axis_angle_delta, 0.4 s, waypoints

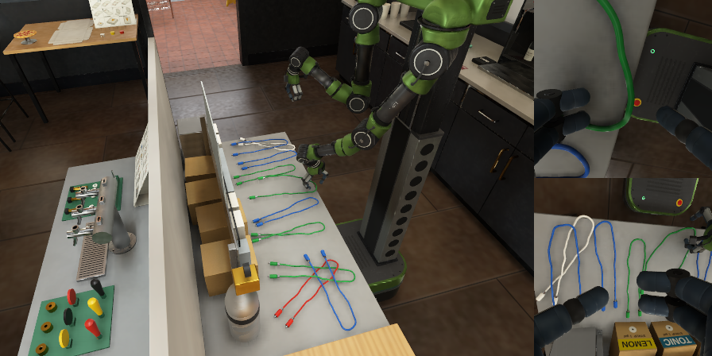R 310 -418 351, 0 18 -98, -19 97 18, 23, tips 0 -21 129, 12 20 130, -12 20 131. L 283 -113 16, 0 0 -100, -99 -14 0, 57, tips 0 38 136, 12 -36 137, -12 -36 137. Base. Camera 844 1095 1229, -18 -73 -66, -96 26 -2

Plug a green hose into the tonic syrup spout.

right position: 0.0 0.0 0.1; gripper: 2.3; thumb: 0.0 0.0 0.0; index: 0.0 -0.1 0.0; middle: 0.0 0.0 -0.1
left position: 0.0 0.0 1.1; gripper: 6.0; thumb: 0.0 0.1 0.1; index: 0.0 -0.2 0.2; middle: 0.0 -0.2 0.2
base: 0.0 0.0 -0.1
